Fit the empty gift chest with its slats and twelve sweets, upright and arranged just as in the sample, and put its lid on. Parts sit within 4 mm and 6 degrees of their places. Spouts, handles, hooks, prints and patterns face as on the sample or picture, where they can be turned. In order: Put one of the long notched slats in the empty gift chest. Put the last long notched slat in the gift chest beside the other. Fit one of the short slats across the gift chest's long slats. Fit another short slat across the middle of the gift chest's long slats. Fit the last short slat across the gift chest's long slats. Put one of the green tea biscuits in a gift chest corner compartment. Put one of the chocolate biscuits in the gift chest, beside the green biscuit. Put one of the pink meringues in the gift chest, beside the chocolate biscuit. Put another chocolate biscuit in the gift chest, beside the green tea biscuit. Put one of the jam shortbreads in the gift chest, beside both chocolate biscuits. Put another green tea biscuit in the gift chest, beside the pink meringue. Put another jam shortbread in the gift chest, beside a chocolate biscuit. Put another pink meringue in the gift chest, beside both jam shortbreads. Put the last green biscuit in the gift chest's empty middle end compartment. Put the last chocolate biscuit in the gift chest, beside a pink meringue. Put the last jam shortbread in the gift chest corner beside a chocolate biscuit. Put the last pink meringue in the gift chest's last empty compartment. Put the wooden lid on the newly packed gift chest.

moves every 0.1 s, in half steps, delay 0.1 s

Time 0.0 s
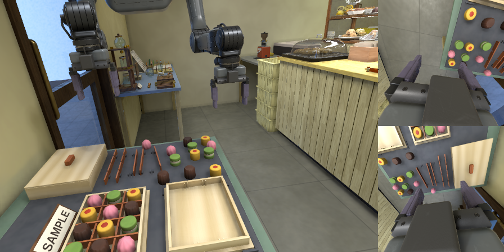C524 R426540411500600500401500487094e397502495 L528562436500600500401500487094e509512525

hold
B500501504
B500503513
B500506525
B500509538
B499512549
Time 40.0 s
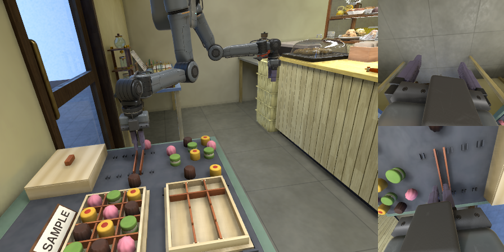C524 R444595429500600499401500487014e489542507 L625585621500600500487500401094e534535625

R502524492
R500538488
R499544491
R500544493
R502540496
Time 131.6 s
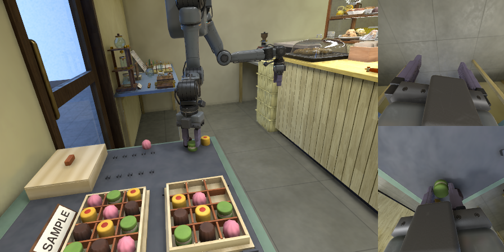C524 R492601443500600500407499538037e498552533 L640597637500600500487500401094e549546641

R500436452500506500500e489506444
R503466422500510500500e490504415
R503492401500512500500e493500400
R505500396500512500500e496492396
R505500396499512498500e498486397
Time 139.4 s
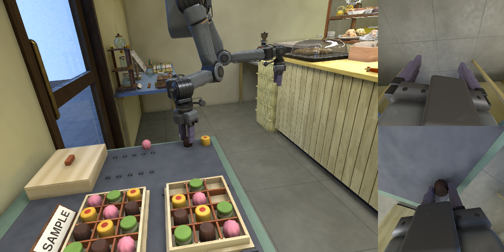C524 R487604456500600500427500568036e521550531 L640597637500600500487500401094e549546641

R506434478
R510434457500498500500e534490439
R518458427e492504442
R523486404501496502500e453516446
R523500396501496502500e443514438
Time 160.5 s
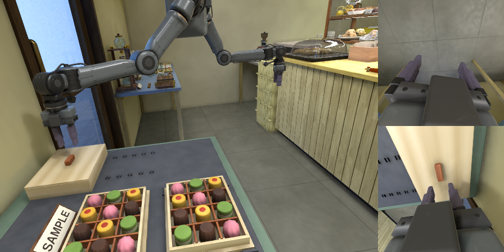C524 R383584423500600500401500487037e448525482 L640597637500600500487500401094e549546641

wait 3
R502500499
hold
R502500499
hold
hold
R500516488500500500491
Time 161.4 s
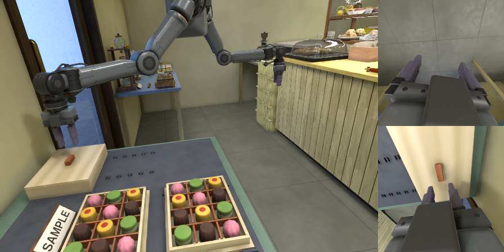C524 R384584423500600500401500486037e449526483 L640597637500600500487500401094e549546641

R502534480
R501540478
R500542484
R501538490
R501530497
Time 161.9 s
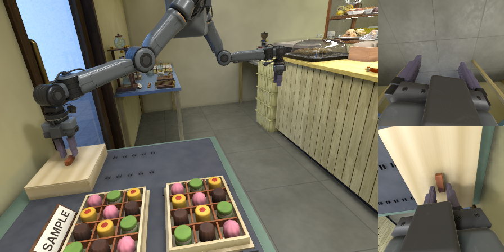C524 R384593419500600501401500486028e446522480 L640597637500600500487500401094e549546641

R500518500
hold
hold
R500500500500500500472
hold
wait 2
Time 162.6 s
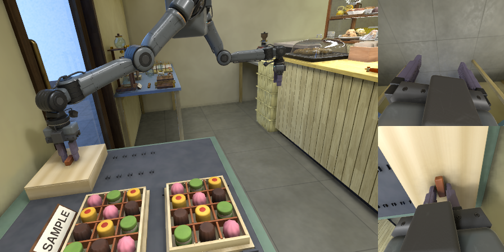C524 R384596419500600500401500486028e445521480 L640597637500600500487500401094e549546641

hold
hold
R500496500
R499476498
R501454497
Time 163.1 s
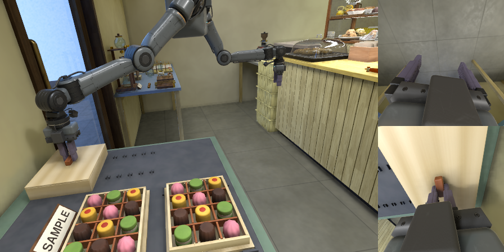C524 R384596419500600500401500486017e445521480 L640597637500600500487500401094e549546641

R509430495
R524422489
R553446472499500498500
R582480458
R595500452
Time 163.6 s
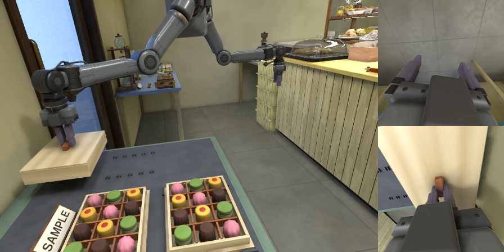C524 R390580415500600500401500487017e452526479 L640597637500600500487500401094e549546641

R595502452
R594500451499500498500
R594498451
R595498452
R595500452499500498500e548516491
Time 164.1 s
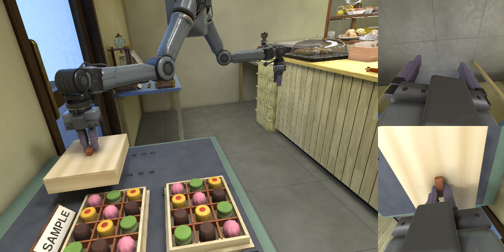C524 R416580403500600500401500487017e467532474 L640597637500600500487500401094e549546641

R594500451e544514493
R594500451e541508490
R594500451e536502486
R595500452e534498483
R593500453e533494481
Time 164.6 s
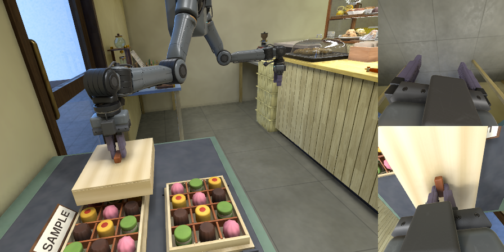C524 R442580389501600499401501487017e478535472 L640597637500600500487500401094e549546641

R592500452e531490478
R592498452
R595498452
R593500453
R592500452
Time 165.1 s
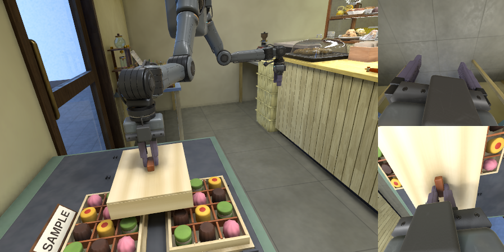C524 R468580376501600499401501487017e487532465 L640597637500600500487500401094e549546641

R592498452499500498500
R589498454
R575506462498500497500
R556514472
R529528486498500497500
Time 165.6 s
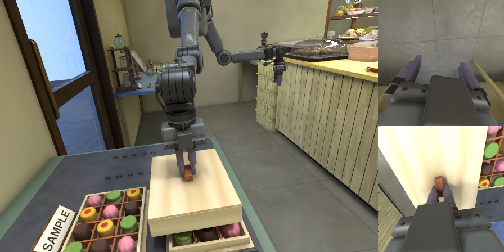C524 R492581364502600499401502487017e496523455 L640597637500600500487500401094e549546641

R509534495
R502524499
hold
hold
hold
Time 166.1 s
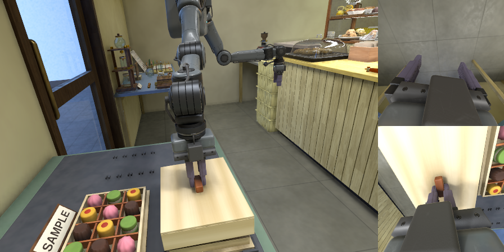C524 R496587362503600498401503487017e497520453 L640597637500600500487500401094e549546641

R499502503
R498504501
R500508500
R501508497
R505506497
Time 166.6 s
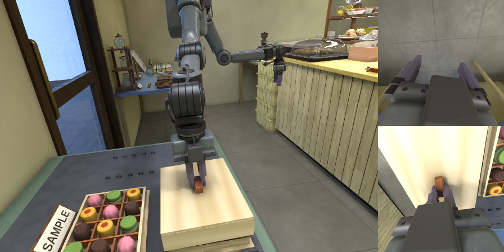C524 R496588362503600498401503487017e497521453 L640597637500600500487500401094e549546641

R505506497501500502500
R503508498502500503500
R501508497502500503500
R500510500
R498510501501500502500
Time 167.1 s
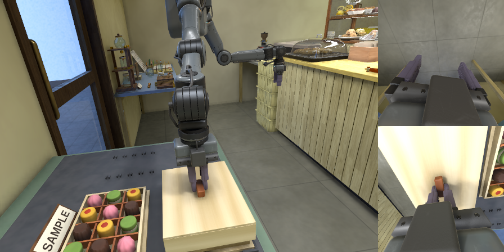C524 R497590362501600499401501487017e498518451 L640597637500600500487500401094e549546641

R498512501
R500510500501500502500
R502510499
R502510499
R500510500
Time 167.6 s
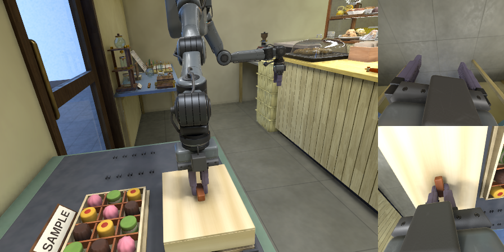C524 R497593362500600500401500487017e498516450 L640597637500600500487500401094e549546641

hold
hold
R500502500
hold
hold
R500500500
hold
hold
hold
R500500500500500500523
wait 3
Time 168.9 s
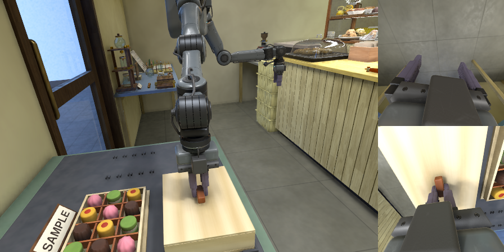C524 R497594362500600500401500487017e498515449 L640597637500600500487500401094e549546641

hold
hold
hold
R500486500
R500470500
